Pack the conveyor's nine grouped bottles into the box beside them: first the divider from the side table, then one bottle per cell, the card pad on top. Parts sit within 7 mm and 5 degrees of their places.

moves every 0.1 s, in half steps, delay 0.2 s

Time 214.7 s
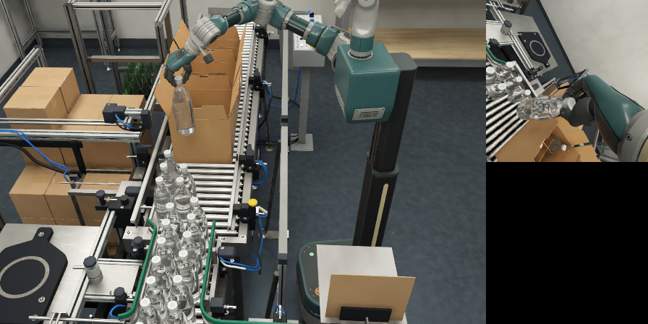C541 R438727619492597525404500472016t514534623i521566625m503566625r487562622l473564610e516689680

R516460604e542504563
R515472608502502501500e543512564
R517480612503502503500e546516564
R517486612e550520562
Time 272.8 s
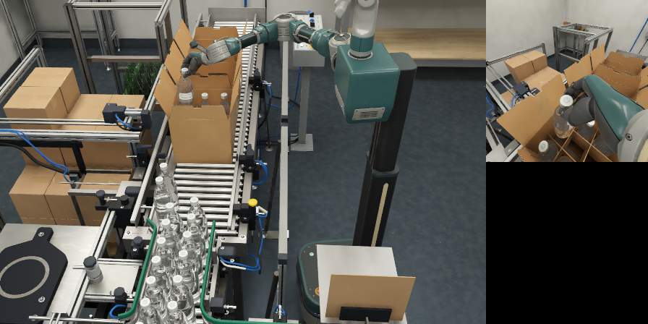C541 R432760691440579491472490596017t516534623i522565625m504566624r487562622l472564609e540724714

R499498492
R499496489
R499496489t503529486
R499498489
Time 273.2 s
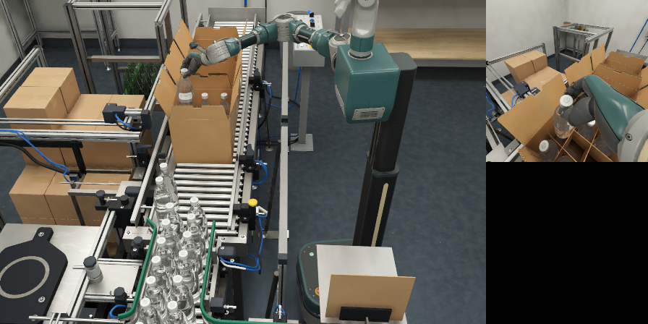C541 R432761691440579491472490596017t516534623i522565625m504566624r487562622l472564609e540725714

R500502490
R500502490
R501502493
R502502494
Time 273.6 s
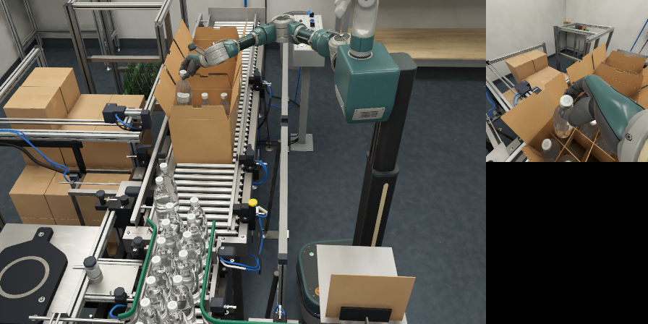C541 R431762689440579491472490596017t516534623i522565625m504566624r487562622l472564609e538725713

R504504495
R504504495
R503504497
R504504498
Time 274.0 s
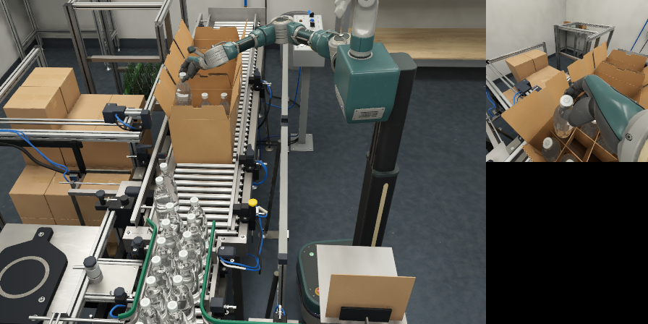C541 R430764688440579491472490596017t516534623i522565625m504566624r487562622l472564609e537726712

R504504498
R505504497
R505504497
R505504497t502529487
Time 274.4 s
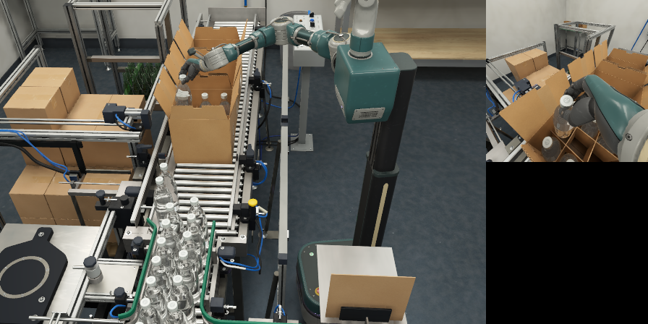C541 R430766688440579491472490596017t516534623i522565625m504566624r487562622l472564609e537727712

R504502498
R504498498
hold
hold
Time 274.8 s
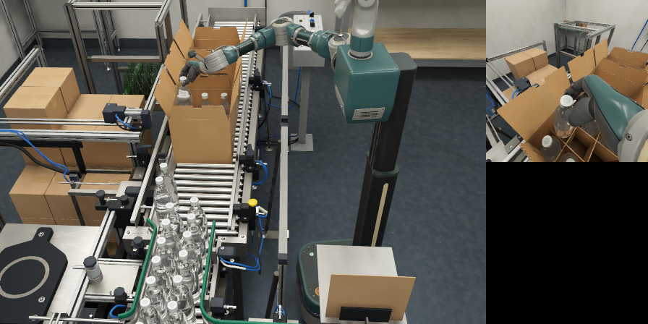C541 R430769688440579491472490596017t515534623i522565625m504566624r487562622l472564609e537728712

hold
R500506500500500497500
R496520502496502492500
R492534504495502488500
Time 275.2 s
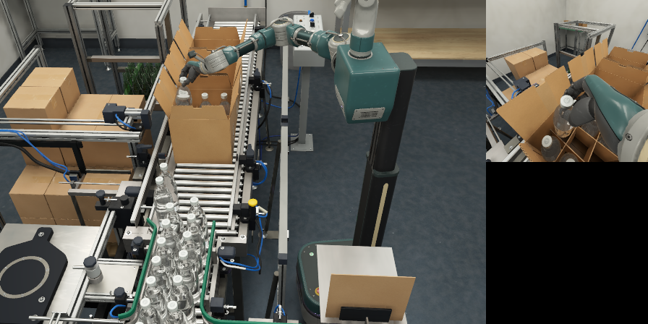C541 R430769688440579491472490596017t515533623i522565625m504566624r487562622l472564609e537728712

R489538507496502486500
R492546506496500486500e481508482
R496550505496500489500e481510482
R502558501498500493500t505529487m500487494e487518484
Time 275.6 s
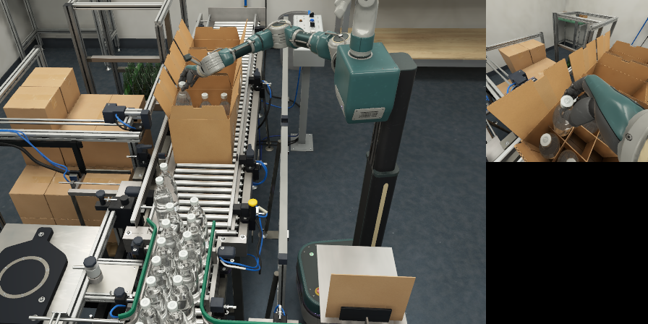C541 R428776689446584488473496596017t514534623i522565625m504566624r487562622l472564609e535730709

R507566498e491528485
R508568496e496532486
R508562496e491528485
R507546498e496522489
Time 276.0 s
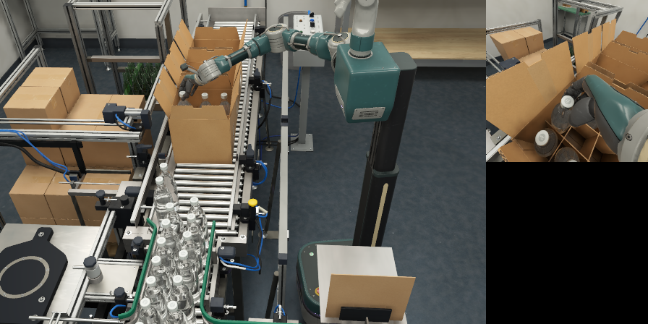C541 R427790690452587487472499596017t514534623i522564625m504567624r487562622l472564609e532733706

R507528498e495514491
R505516497e498510493
R505512497e494508492
R501504498
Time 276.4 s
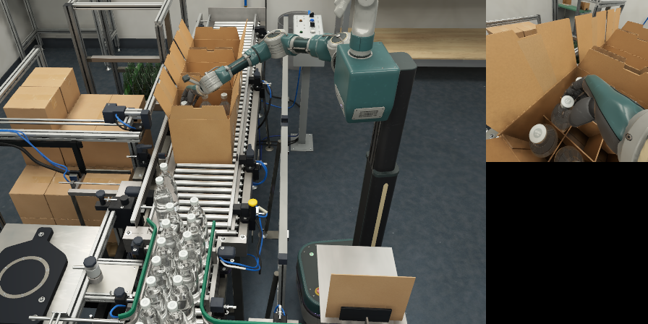C541 R427801690451586487472499596017t514534623i522564625m504567624r487562622l472564609e532738704

R497502500
R494500501t506529487
R493504499498500499500t504522492i498485495m501490497
R496504499t501508498i499495499m500497499
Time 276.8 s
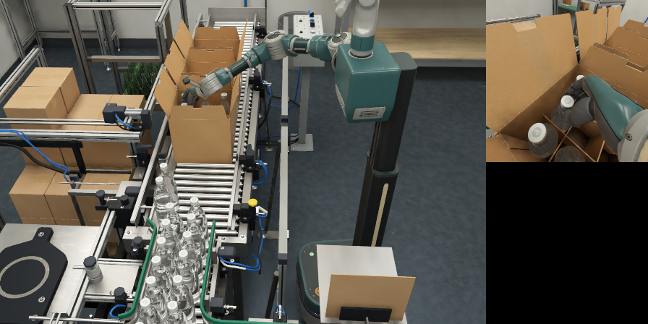C541 R427803690451586487472499596017t515534623i522564625m504566624r487562622l472564609e531739703

Rt499500500i500501500m500501500r500501500l500501500
Rt499499500m500501500r500502500l500502500
Rt499498500i500501500m500502500r500503500l500503500
Rt499498500i500501500m500502500r500503500l500503500
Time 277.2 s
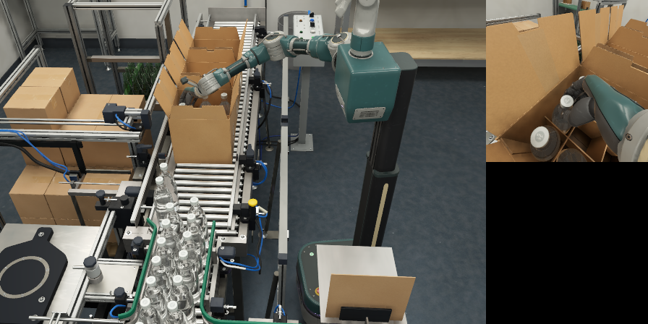C541 R425803690451586486472499596019t515532624i522566625m504567624r487562622l472564609e530739702

Rt499493500i500505500m500506500r500507500l500507500
Rt500491501i499506500m500507501r500508500l500508500
Ri499505500m500504501
Ri499501500m500500501
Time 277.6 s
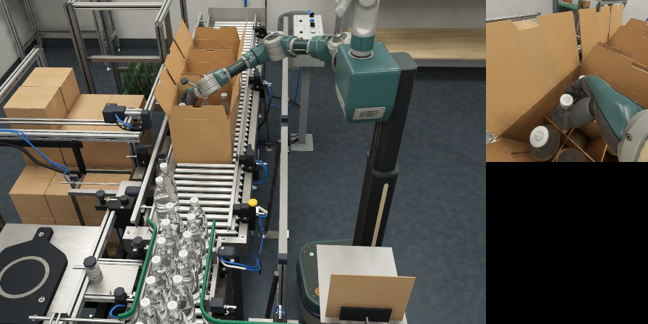C541 R425804690452586486472500596024t515530624i522568625m504570624r487566622l472567609e530739702

Rm500498501
Rm500497500
Rm500498500
hold
hold
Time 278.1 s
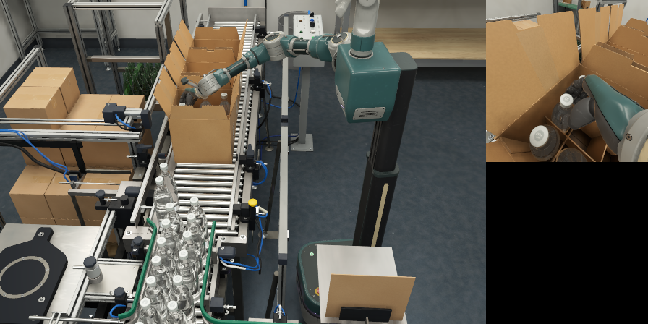C541 R425804690452586486472500596036t515522625i521573625m504572625r487573622l472575609e530739702

R504478498
R503454500
R501422498
R501402496e503460515
R501386496e499454514
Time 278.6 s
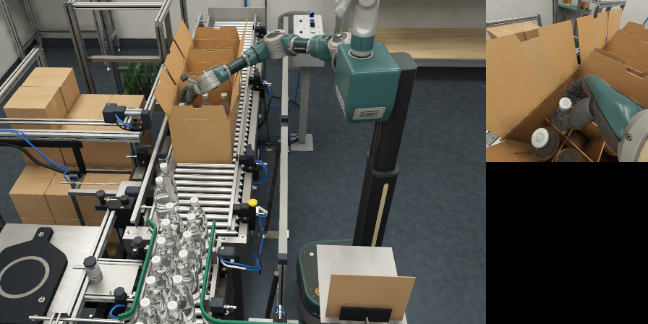C541 R425798691451586487473500596036t515522625i521572625m504572625r487573622l472575609e531738703

R499382492t500499500m500501500l500501500e501456511
R497388472501496498500e490462500
R496402445501492498500t500498500i500501500m500502500r500502500l500502500
R495436411503488497500
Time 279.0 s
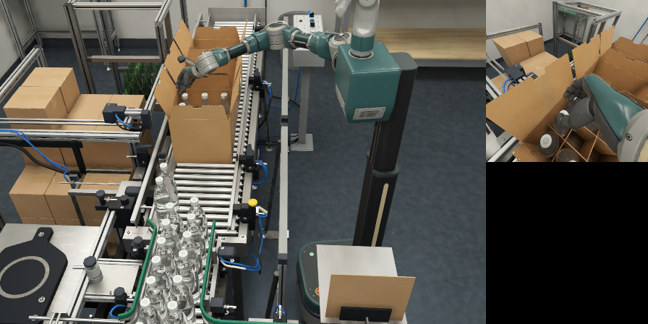C541 R425776690452586486472500596036t515521625i521572625m504573625r487573622l472575609e532729707

R494468391502484494500t501498500i500502500m500502500l500502500
R491492379502482494500i500502500r500501500e455500450
R491500379502482494500t500498500i500502500m500502500r500502500l500502500e456502446
R492506380504482495500e458500444
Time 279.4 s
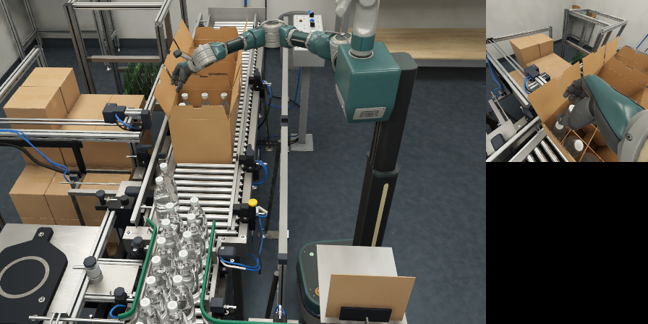C541 R424765672456588483464499593040t515520625i521574625m504575625r487575622l472577609e526725702

R494512381504482495500i500501500
R494520381504482495500t500499500
R493528383502480494500
R493536386502480494500e466514428
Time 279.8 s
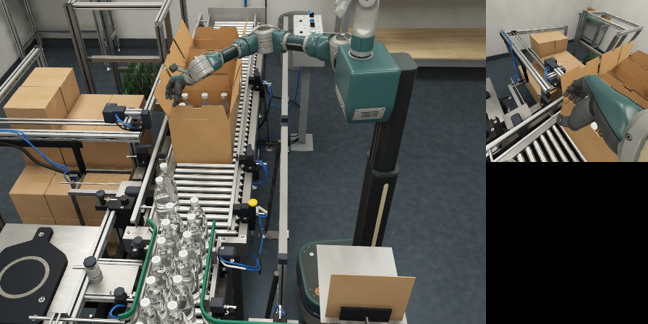C541 R422766650460590481453499589043t515518625i521576625m504576625r487577622l472579609e517725691

R493540388504480495500e468512425
R495542387504482495500e472516420
R496546388504482495500e476522416
R495546390502482494500e480522411
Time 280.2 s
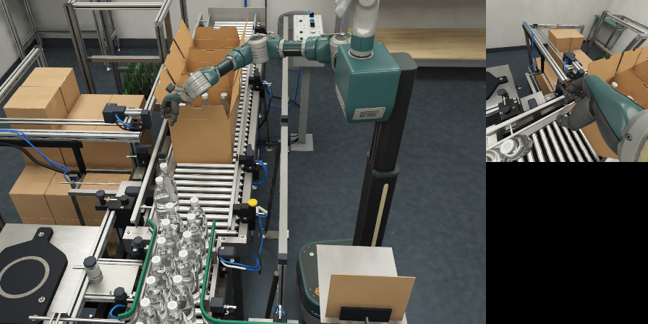C541 R420774624468592478440499580043t515518625i521576625m504576625r487577622l472579609e510728676

R494548394502482494500e486520410
R494550400503486497500e489522406
R497552409501490498500
R499546432
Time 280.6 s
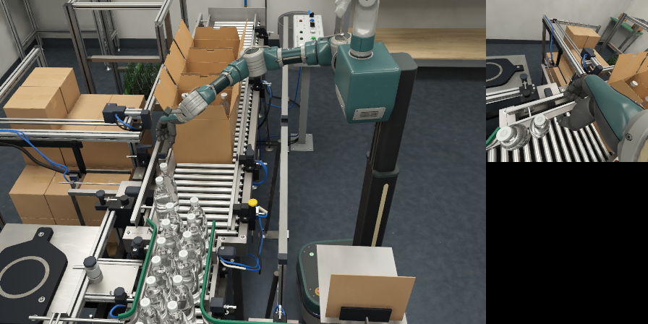C541 R418784602475594476431500572043t515518625i521576625m504576625r487577622l472579609e506732659

R501534454500498500500
R501516477
R502506491
hold
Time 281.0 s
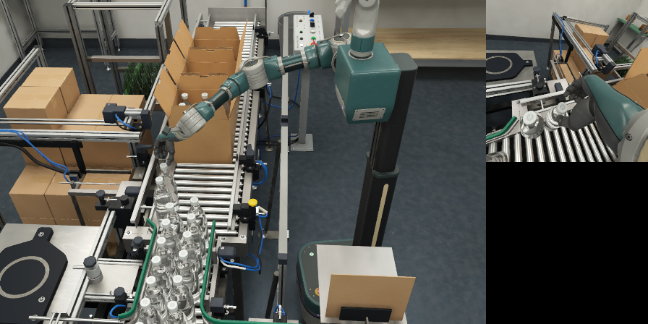C541 R418793590477594476428501570044t515518625i521576625m504576625r487577622l472579609e506736644

hold
hold
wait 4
R503514503
R502528504500498503500t500501500i500499500r501499500l500499500
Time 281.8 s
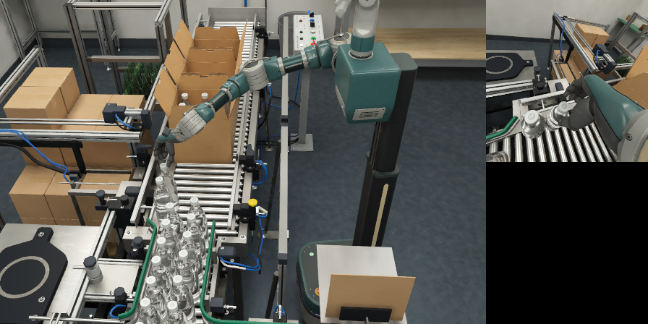C541 R417794589477594475429501570044t515518625i521576625m504576625r487577622l472579609e506737643

R503540505m500499500
R503538503t500503500i500497500m500497500r500496500l500498500
R503534500t500504500m500499500l500497500
R504524498t501512498i500494499m500497499
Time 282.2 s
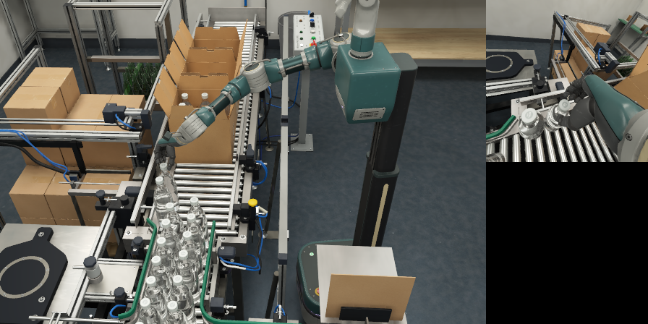C541 R417799591476594475428500569042t515518625i521575625m504576625r488576622l472578609e507740643

R505514497t500503500i500498500m500499500
Rt500498500i500501500m500498500
hold
Rt500501500i500497500m500498500r500496500l501498500
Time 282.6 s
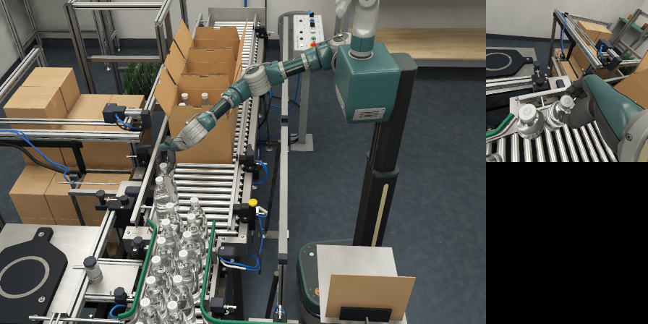C541 R417804590476594475428500569032t515525624i521571625m504573625r487573622l472575609e508742641

Rt500509500i500491500m500493500r500491500l500492500
Rt500511500i500488500m500488500r500488500l500488500
Rt500502500i500499500m500497500r500496499l500495500
Rt501505498i500498498m500502499
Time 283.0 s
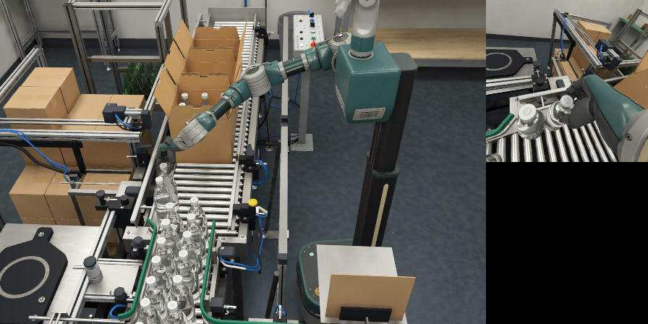C541 R417804591476594475428500569030t515525624i521570626m504570625r487569622l472572609e508742641

Rt502520492i499491496m501500498
Rt504532486i499482494m501494497
Ri499481493
Rt504530487i499477493m500490497r500498500l500497500
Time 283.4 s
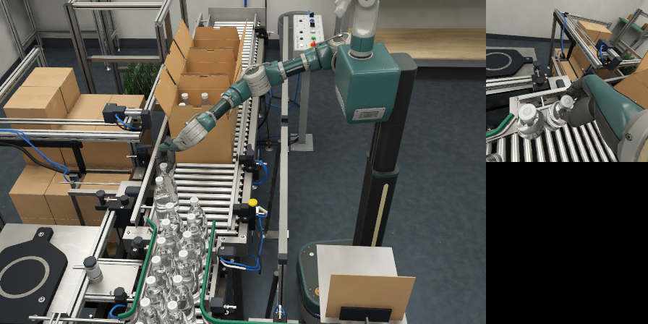C541 R417804590476594475428500569020t515532623i521567625m504567624r487564621l472567609e508743641

Ri499476492m500489497r500497500l500496500
Rr500497500
Rt505530486l500498500
hold
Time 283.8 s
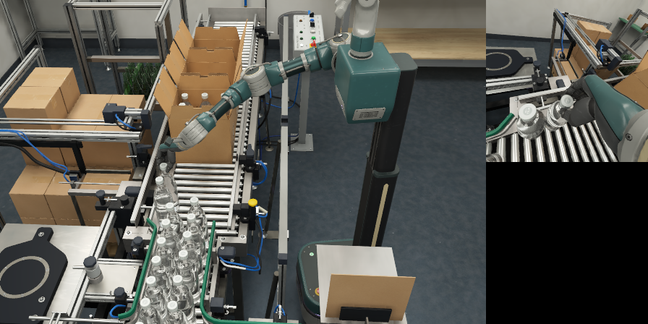C541 R417804590476594475428500569017t514534623i522567625m504565624r487562621l472564609e508743641

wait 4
R503494500t506531485
hold
hold
R504490498
R504482498
R501470498t507530486i498476491m501490496
R501454498e492474504
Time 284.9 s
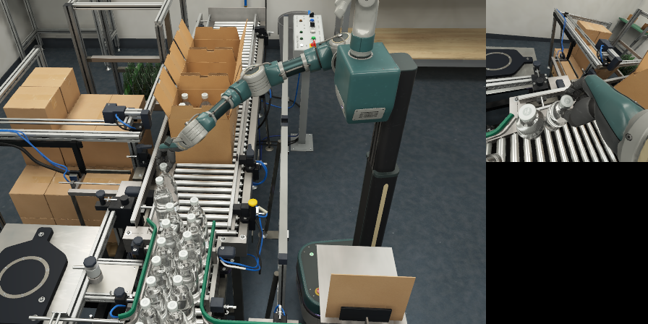C541 R417804591476594476428500569017t514534623i522567626m504565625r487561621l472563609e508742641

R504438498
R506418499
R506402499
R503392500
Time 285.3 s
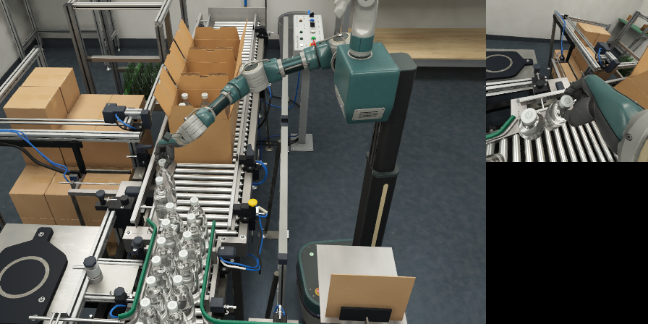C541 R417797590476594475428500569017t515534623i523566626m504565625r487561621l472563609e506739643

R501384498e487446503
R501378498e489440501
R503374500e490436500
R506376502500502500500e496444499
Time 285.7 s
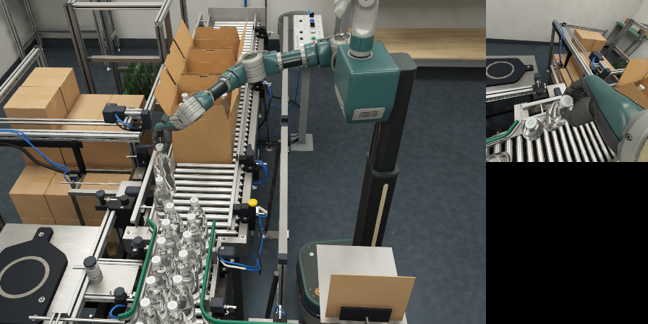C541 R417778591476594475428500569017t515534623i523566626m504565625r487561621l472563609e504730647

R505376507t507530486e497440497
R508378512502502501500e498442499
R511380522500502503500e499444507
R514386530500504503500e504448517
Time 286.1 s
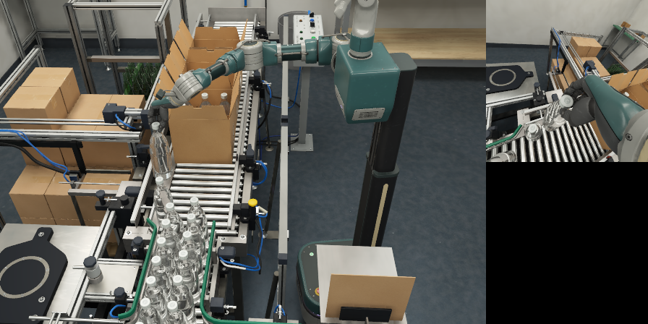C541 R417754591476594475428500570017t515534623i523566626m504565625r487561621l472563609e503718648

R519394544500506503500e507452529
R525406554500508503500e508458538
R529420568500508503500e512466554
R533432579502510504500e513478560
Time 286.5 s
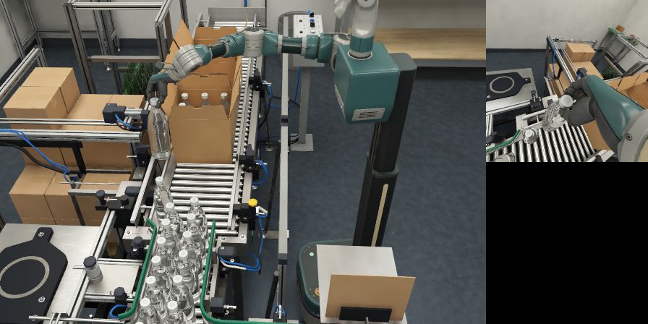C541 R419734596474594476430499571017t516534623i523567626m504564624r487561621l472563609e504707653

R536446592502512504500e518484572
R538460596502514504500t506529487e525494580
R541470601501514506500e526500581
R544478604501514506500e532502583
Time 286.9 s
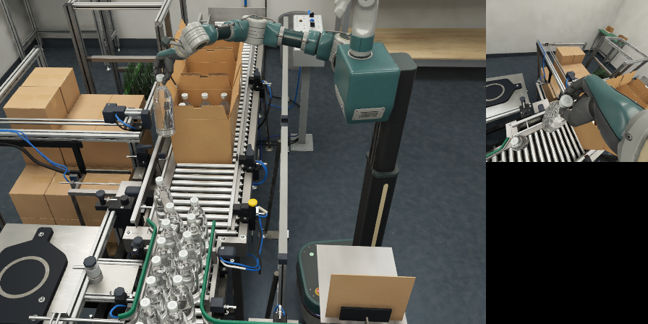C541 R425719613470593479435496576017t516534623i523567626m504564624r487561621l472563609e507702666

R545486606501514506500e538506586
R543490608502514504500e542508581
R543492608502514504500e548512581
R543494608502514504500e553514580
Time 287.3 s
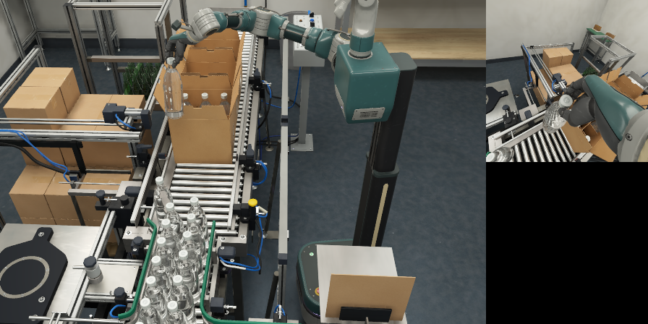C541 R433715635465592482444494582017t517533623i523567626m504564624r487561621l472563609e514702684

R545494606501514506500e556510574
R543496605501514506500e559512569
R541500601502514507500e562518566
R541508595503512505500e561518558
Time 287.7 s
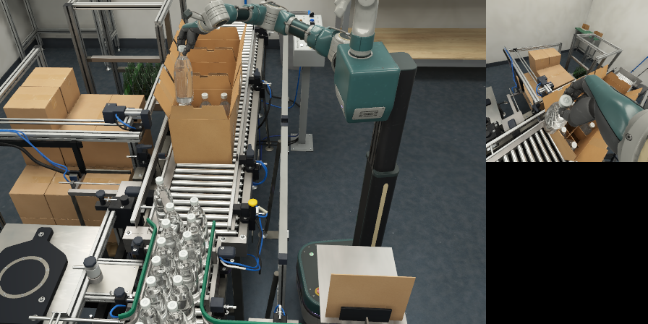C541 R441716658460591487452492587017t518533623i523567626m504564624r487561621l472563609e524705700

R537522584502510504500e561518552
R533534574500510503500t503529487
R527548556500508503500
R521562541502506504500
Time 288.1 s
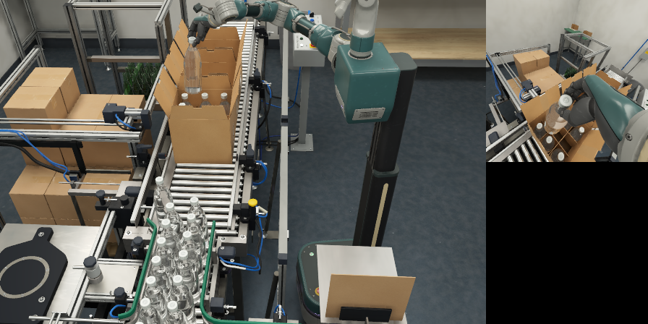C541 R448719678456590491460489591017t518533623i523567626m504563624r487561621l472563609e537708712

R515576525500504503500
R512584517500504503500
R509586508e523520513
R509584502
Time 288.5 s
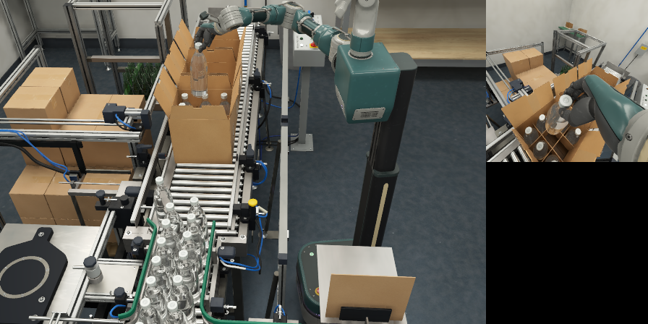C541 R451732688454589493465489593017t517533623i523566626m504564624r487561621l472563609e545714718

R507574498
R507564498
R506546499
R506534499
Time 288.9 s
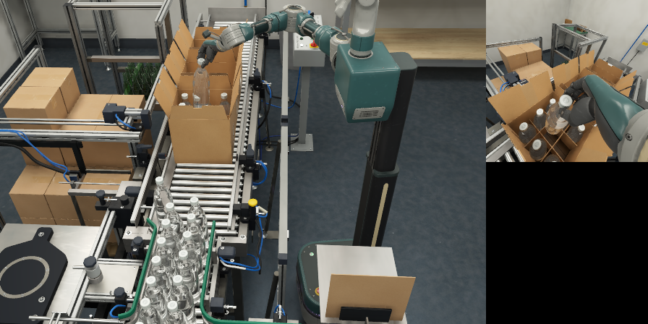C541 R452750690454589494466489593017t516533623i523566626m504564624r487561621l472563609e548718720

R504518498
R505508497
hold
hold
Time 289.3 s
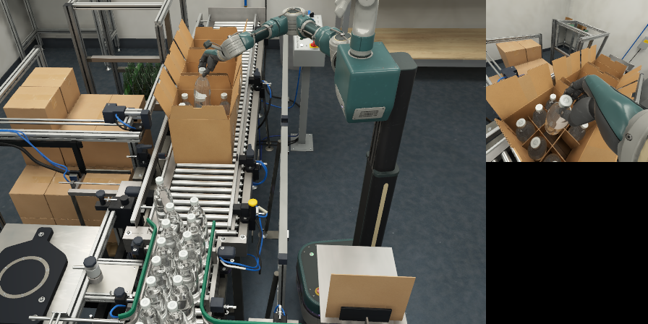C541 R452760690454589494466489593017t516533623i523566626m504564624r487561621l472563609e549721720

hold
hold
R503494497
R504494495
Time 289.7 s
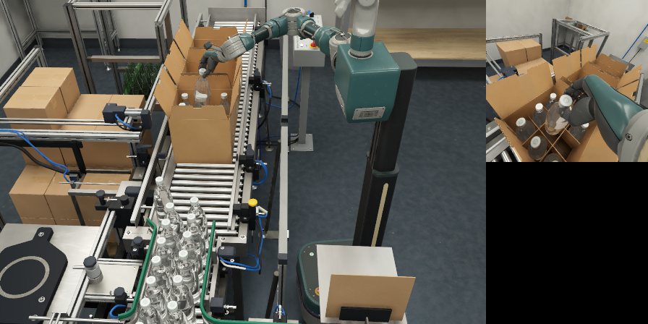C541 R452760690454589494466489593017t516533623i523566626m504564624r487561621l472563609e549721720

R505496494
R506496492
R505498491
R505498491
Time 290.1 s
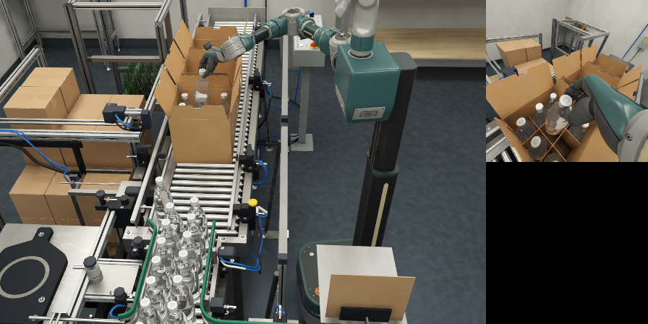C541 R452760689454589494466489593017t516533623i523566626m504564624r487561621l472563609e549721720

R505502491
R506502492
R505504494
R505504494
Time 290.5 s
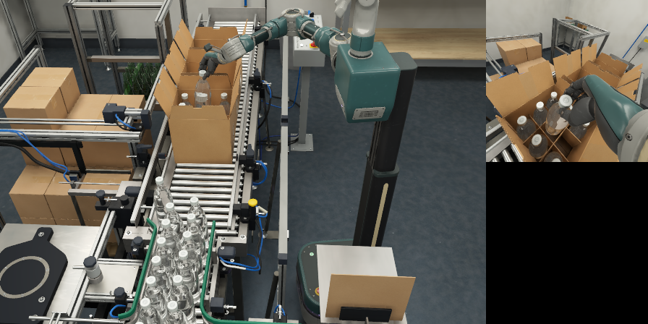C541 R452762688454589494466489593017t516533623i523566626m504564624r487561621l472563609e548722719

R504504495
R504504495t504528488i497475490
R505504497
R505506497
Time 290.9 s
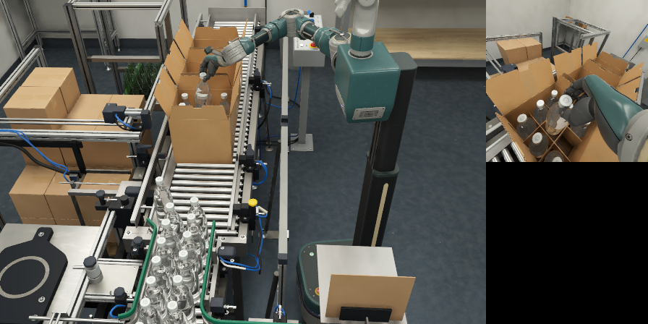C541 R452764688454589494466489593017t516533623i523566626m504564624r487561621l472563609e548722719

R504504498
R504504498i500476491m501493497
R504502498
R504504498
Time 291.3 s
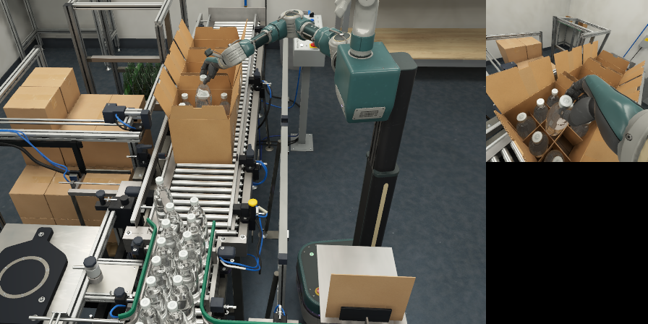C541 R452767687454589494466489593017t517533623i520566625m504563624r487561621l472563609e548723719

R504502498
hold
hold
hold
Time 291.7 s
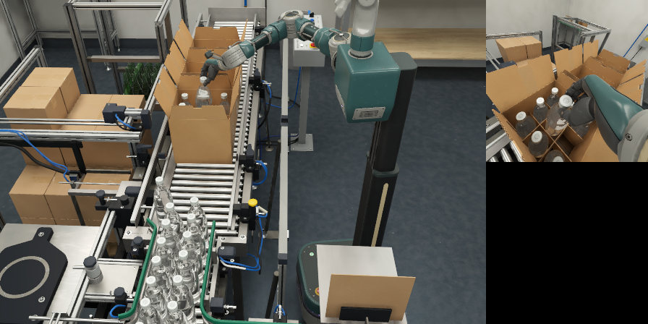C541 R452769688454589494466489593017t517533623i520566626m504563624r487561621l472563609e548724719

R500504500498500496500t502529488
R494518501496498492500
R490534502495498488500e486504491
R488540505494500485500e485504490
